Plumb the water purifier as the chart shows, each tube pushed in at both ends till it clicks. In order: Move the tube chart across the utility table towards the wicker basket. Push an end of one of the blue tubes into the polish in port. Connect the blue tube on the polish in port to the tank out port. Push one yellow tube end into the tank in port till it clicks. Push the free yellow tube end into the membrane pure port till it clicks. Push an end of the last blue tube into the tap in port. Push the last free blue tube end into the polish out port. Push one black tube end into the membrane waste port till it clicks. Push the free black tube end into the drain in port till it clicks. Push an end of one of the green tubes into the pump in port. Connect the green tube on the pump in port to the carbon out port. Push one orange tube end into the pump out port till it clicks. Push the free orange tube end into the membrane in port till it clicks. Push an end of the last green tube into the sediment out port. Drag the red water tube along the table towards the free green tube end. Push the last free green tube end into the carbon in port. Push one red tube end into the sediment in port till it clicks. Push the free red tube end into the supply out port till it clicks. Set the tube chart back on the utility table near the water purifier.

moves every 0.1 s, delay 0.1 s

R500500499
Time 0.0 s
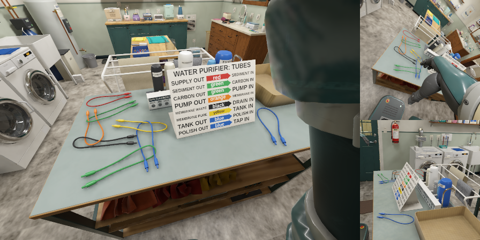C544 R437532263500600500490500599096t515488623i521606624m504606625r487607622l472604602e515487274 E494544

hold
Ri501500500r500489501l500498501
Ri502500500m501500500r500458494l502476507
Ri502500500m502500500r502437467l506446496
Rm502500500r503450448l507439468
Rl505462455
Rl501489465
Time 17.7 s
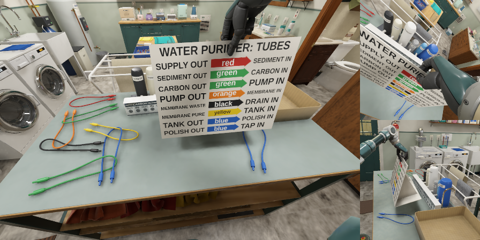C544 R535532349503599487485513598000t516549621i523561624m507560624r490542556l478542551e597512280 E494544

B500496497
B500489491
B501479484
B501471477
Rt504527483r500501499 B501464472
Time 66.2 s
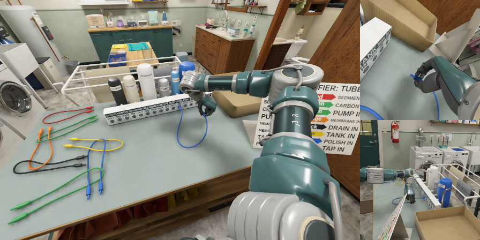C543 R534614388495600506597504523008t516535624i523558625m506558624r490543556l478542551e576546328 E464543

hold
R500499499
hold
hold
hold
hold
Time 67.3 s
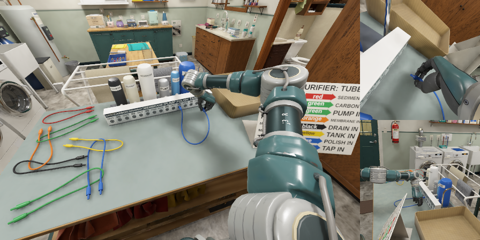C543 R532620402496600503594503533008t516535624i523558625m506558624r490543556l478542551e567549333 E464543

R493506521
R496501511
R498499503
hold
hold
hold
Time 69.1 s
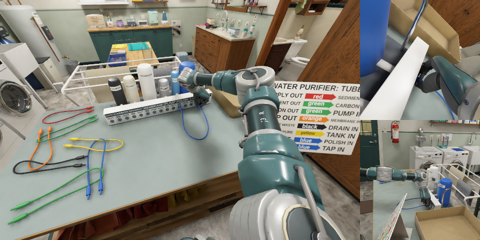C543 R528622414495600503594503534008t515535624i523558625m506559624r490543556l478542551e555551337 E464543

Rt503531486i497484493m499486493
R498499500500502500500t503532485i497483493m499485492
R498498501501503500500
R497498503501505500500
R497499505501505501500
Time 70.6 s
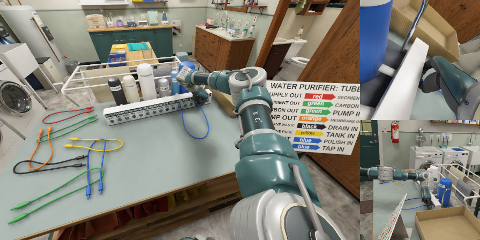C543 R528622416495600504596504527010t514534625i524558626m509559625r490543556l478542551e551552339 E464543

R499498497500501500500t500499499i499501499m501501499
R499499497501501500500t500499499i499502499m501502499
R500499496502502500500t500498500i500502500m501502500
R502499491504507499500t500495500i500505500m500505500r500499502l500499501
R504500485506513499500t501496500m499503500r500498506l501498505
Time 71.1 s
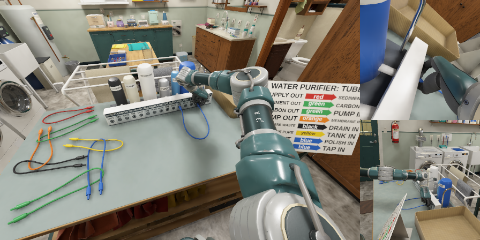C543 R528622414496600507598502522016t514531624i523562625m510563624r490543556l478542551e552552338 E464543

R504501483507515499500i500503500m498502500r500499504l500499504
R504502484506514499500m497500501r500497504l500499503
R502501490504509499500r500498504l500500502
Rt500500501
Rl500500502
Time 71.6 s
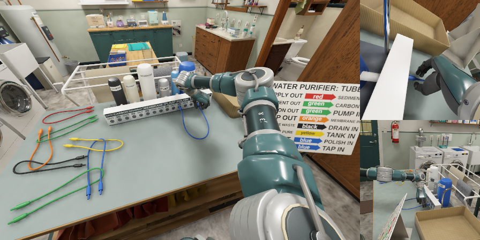C543 R529623409500599516600500503021t514529624i523565625m507565625r490539564l478540556e555552338 E464543

Rt500501500i500498500m500497500r500501502l501499503
Rt501506500i500496500m500495500r500501502
Rm500495500
Ri500496500m500495500l500500501
Rt500504500i500496500m500495500
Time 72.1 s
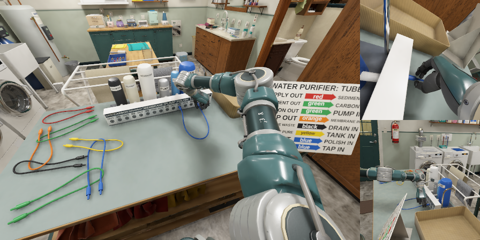C543 R529623409500599516600500503010t515534624i523560625m507558625r490540566l479539559e555552338 E464543

Rt500505500i500496500m500495500
Ri500496500m500494500
Ri500496500m500493499
Rt500501499i500495500m500492499
Ri500495500m499497498
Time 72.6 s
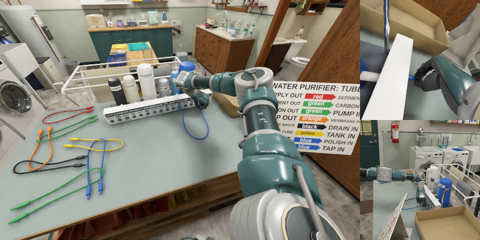C543 R529623409500599516600500504005t516533625i523553626m507554627r490540566l479539560e555552338 E464543

Rt499502499i500495500
Rt499504499i500498500m499496498
Rt501514496i499495498m499491497r500500499l500500499
Rt502522493i498492496m499487495r500500497l501500497
Rt502527490i497490495m499486493
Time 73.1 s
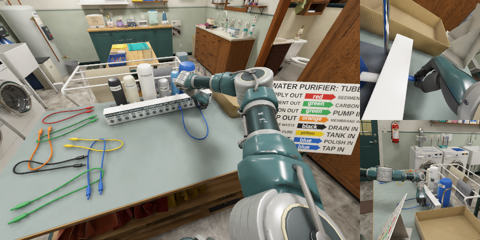C543 R529623409500599516600500503002t515534625i524550626m506552626r490540564l479539558e555552338 E464543

Rt503530488i497489494m499484492r500500497l501501497
R500499499t503533485i496487493m498483490r500500497l501500497
Rt504536483i496484492m498481489r500500497l500500498
R502499500t504538482i496481491m498480488r500500497l500500498
Rr500500497l500500498
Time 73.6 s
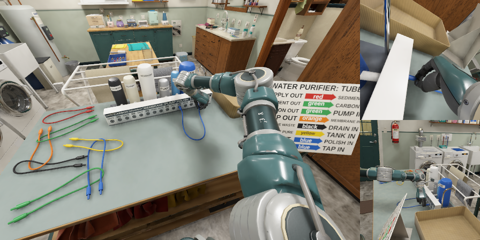C543 R530623409499599516600500504001t515536625i521553626m506552626r491540560l479539554e555552338 E464543

R502499500l500501498
Rr500501498l500501498
hold
Rr499501498l500501499
Rr499501499
R500499501l500501499
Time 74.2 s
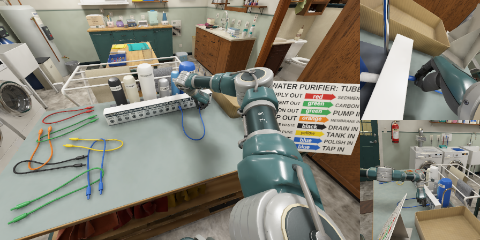C543 R530623409499599516600500504001t515536625i522552626m506552627r490541557l478541551e555552338 E464543

R498499503501503500500r500502499
R496498506501507501500
R494498508502509501500
R493498510502508501500
R494497509502505501500
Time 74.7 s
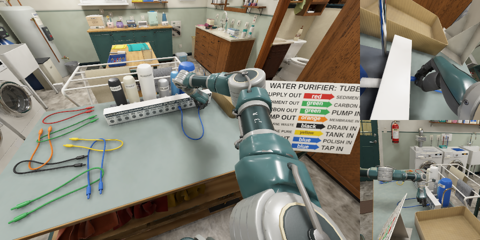C543 R529623412501599516600500493001t515536625i522553626m506552627r490543556l478542551e549554340 E464543

R494497507
R495497507
R496497504m498479488
hold
R497496505
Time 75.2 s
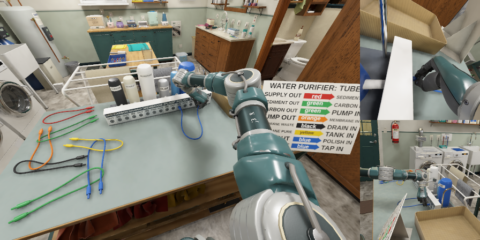C543 R528622412501599516600500492001t515537625i522553626m506552627r490543556l478542551e548553340 E464543

hold
R497496505
R496496505
R495496504
R494496504
R494497504502499501500
R497498502501495501500
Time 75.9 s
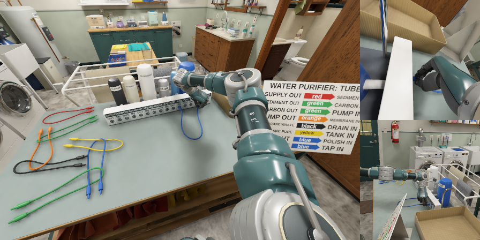C543 R528622412501599516600500492001t515537625i522553626m507552627r490543556l478542551e548553340 E464543

R501499501500490500500
R502499499500489500500
R503499498500492500500
R502499498
R501499498t504537481
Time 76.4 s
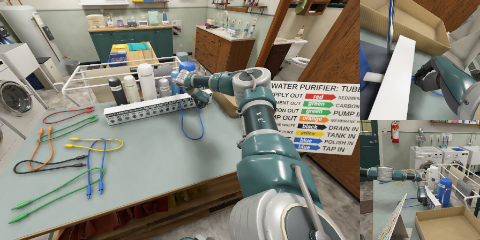C543 R530622411499599515600500505001t515537625i523553626m507552627r490543556l478542551e554552338 E464543

hold
hold
hold
Rt503530486i497484493m498483490
R502498498t502522491i498488495m498487493r500501499
Rt501519493i499490496m499488494
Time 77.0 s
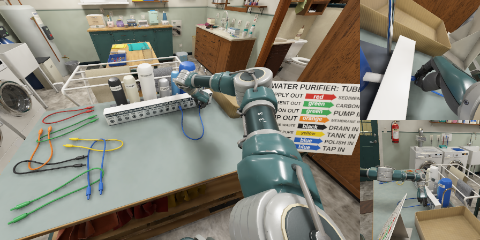C543 R530622410499599515600500505001t515535625i523552626m503551627r490543556l478542551e555552337 E464543

Rt502522492i498489495m500487493
Rt503526490i497488495m501486492
hold
Rt503530487i496487494m501484491
Rt504533485i496485493m500483490
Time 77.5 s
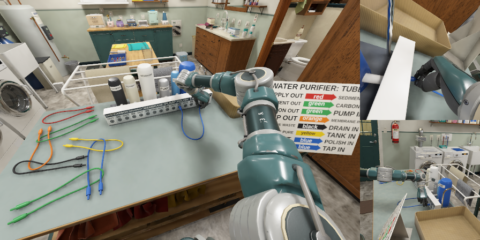C543 R530622410499599515600500505001t515535625i522552626m505551626r490544555l478542551e555552337 E464543

Rt504536483i496483492m499482489r500499500
Rt505538481i497482491m498481488
R500499498t503529487i498488494m499488492r500499502l500499501
R499499500501502500500t500508496i500504499m499504497r500499504l501498505
R498499499t500492499i501516500m501516498r500498508
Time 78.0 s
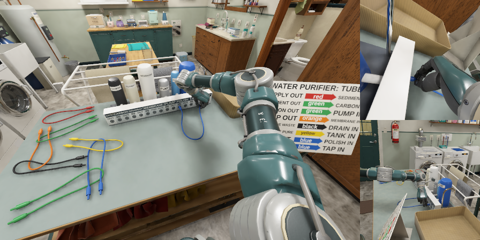C543 R530622411499599516600500504002t515536625i523552625m504553626r490542557l478540552e554552338 E464543

Rt500488500i502517501m502518500r500499505l501499507
R500498497t500486500i500515500m502515500
R499498497500499500500t500493500i499506500m500506500r500500502
R500489494499495500500t500498500m500501500
R503479489497490500500t500501500r500500502
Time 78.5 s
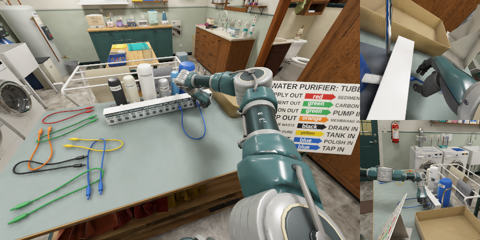C543 R530619409499599515600500508032t515523624i523570625m506570625r490541564l479539559e556551337 E464543

R508477477496486501500i500499500m500499500
R512481467495484501500m500499500r500499501e542490482
R514486463496484501500r500499501
R511490467496486501500
R506495479497492501500
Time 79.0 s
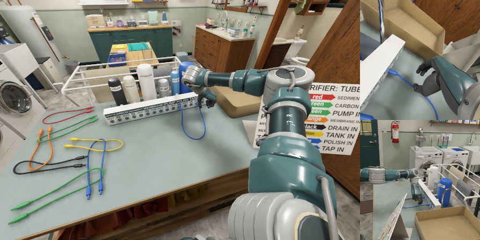C543 R535612395494600508595503532030t515524624i523569625m506569625r491540566l479539559e575548329 E464543

hold
R499499498
R499499499500500500500
hold
hold
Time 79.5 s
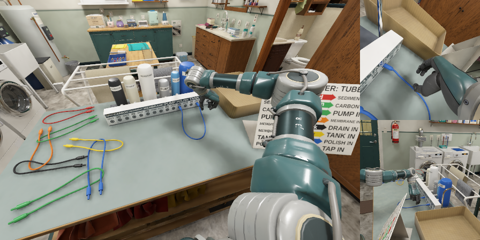C543 R536612393494600506594504534030t515524624i523569625m506569625r491540566l479539559e577548327 E464543

hold
hold
hold
hold
R498500499
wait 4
B502504500
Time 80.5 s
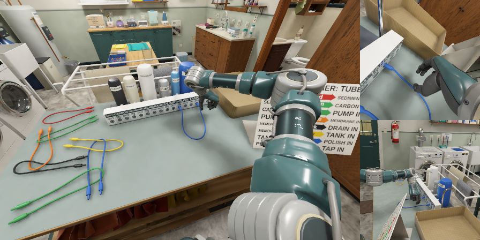C543 R535612394494600506594504534030t515524624i523569625m506569625r491540566l479539559e577548328 E464543

B505513501
B509525501
B514537502
B518547502
B520555502
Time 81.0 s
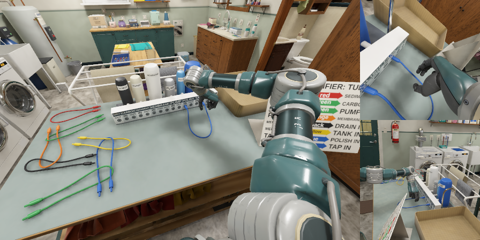C543 R534612393494600506594504534030t515524624i523569625m506569625r491540566l479539559e579548328 E464543

B522560503
B523562503
B524563503
B523562502
B522558502
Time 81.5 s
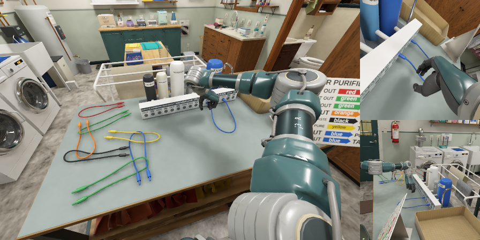C543 R535612394494600506594504534030t515524624i523569625m506569625r491540566l479539559e580548328 E464543

B519552502
B517545502
B513536502
B509525501
B505513501
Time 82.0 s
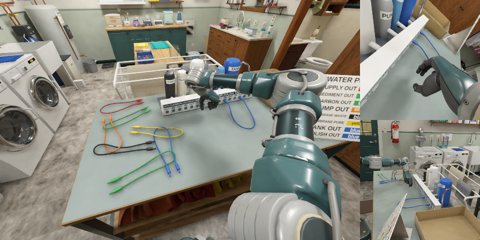C543 R536612394494600506594503534030t515524624i523569625m506569625r491540566l479539559e579548328 E464543

hold
hold
hold
hold
hold
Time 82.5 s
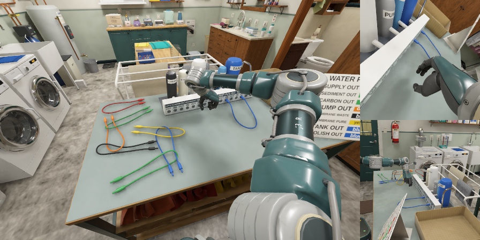C543 R535612394494600506594504534030t515524624i523569625m506569625r491540566l479539559e577548327 E464543

hold
hold
hold
R484499495500496500500
R467499491500490500500
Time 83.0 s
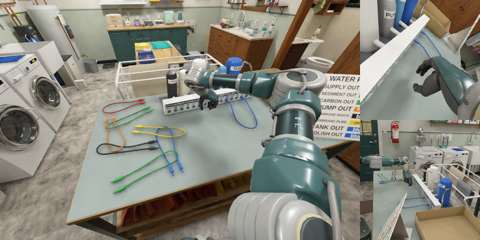C543 R533612393494600506593504536030t515524624i523569625m506569625r491540566l479539559e576548328 E464543

R453498488500485499500
R448499487500481499500
R445499486501478499500
R446499486501476500500e477492509
R446499486500475500500
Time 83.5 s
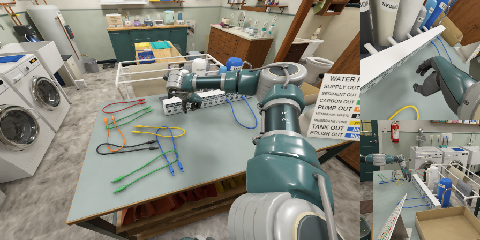C543 R507612387494600504575502566030t515524624i523569625m506569625r491540566l479539559e565545333 E464543

R446499487500474499500
R445500487501473499500
R445500487501474500500
R446501486501475500500
R446503486500476500500
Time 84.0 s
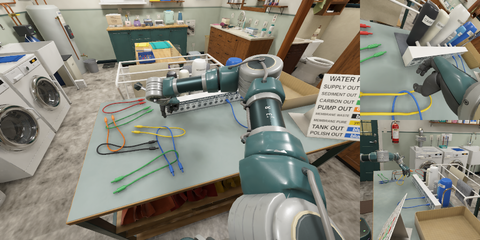C543 R478612380494600502537501593030t515524624i523569625m506569625r491540566l479539559e552543337 E464543

R446505486500478500500
R447507487501481500500e464501505
R454508489501486500500e467500503
R465507491501492500500
R481504494500497501500
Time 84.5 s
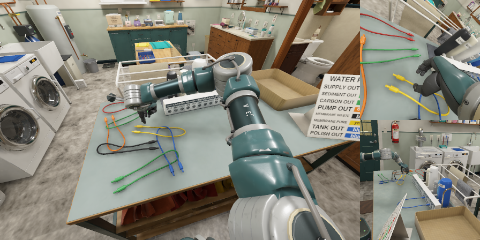C543 R454616374495600500508500600030t515524624i523569625m506569625r491540566l479539559e535543340 E464543

R494500497500499501500
hold
R501499499
hold
hold
hold
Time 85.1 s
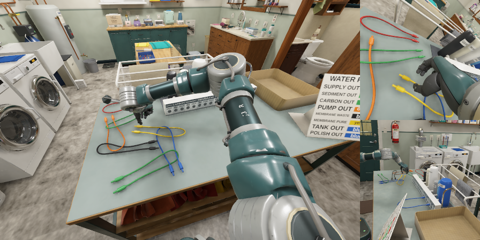C543 R452616374494600500507500600030t515524624i523569625m506569625r491540566l479539559e534543340 E464543

hold
R493507500500499500500t500504500i500495500m500495500
R485514500
R483519500501499500500i500495500m500495500
R486518500501499500500t500503500m500497500
R493516499t500501500i500499500m500501500
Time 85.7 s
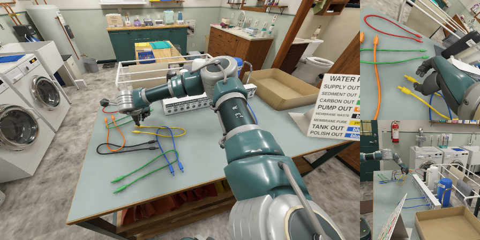C543 R447623374494600500506500600021t515528624i523564625m506564625r491540566l479539559e527547340 E464543

R498514499t500504499i500497499m500498499
R500512499t500501500i500499500m500499500
R500510499t500503500i500498500m500498500
Rt501509498i499495499m500495499r500501498l500500498
Rt500500501i500501500m500501501r499500500l500499500
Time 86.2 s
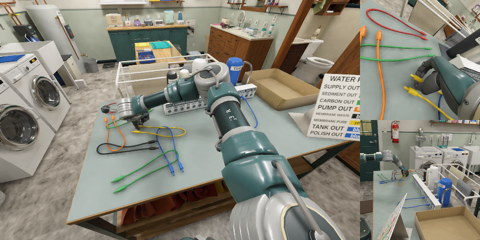C543 R446629375494600501506500600015t515531624i523561625m506562624r491540566l479539559e526550340 E464543

Rt500501500i500499500m500499500
Rt500508498i500495499m500497499r500500499l500500499
Rt501515494i499491497m500493497r500500497l501500497
Rt501516494
Rt502516494i499491497m499492497r500500497l501501497
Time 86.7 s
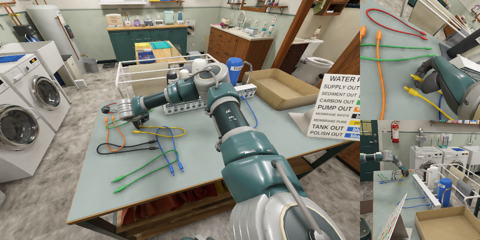C543 R446629375494600501506500600009t515536623i523559625m507560624r490540563l479539556e526550340 E464543

R500500498t502515495r500500497
Rl500500498
Rr500501497l500500498
hold
Rt501512496i499494498m500495498r500500498
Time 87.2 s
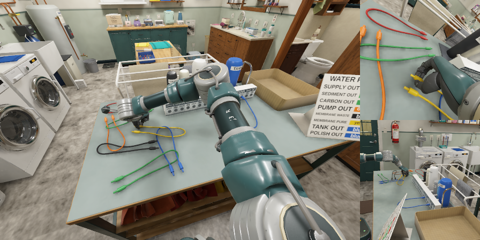C543 R446629375494600501506500600009t515535623i524559625m506559624r490540559l479540553e526550340 E464543

Rt500504499i499498499m500498499r500499501
Rt500499500i500501500m500501500l500500501
Rt500499500i500501500
Rt500499500i500501500m500501500r500500501
R500501498i500501500m500501500
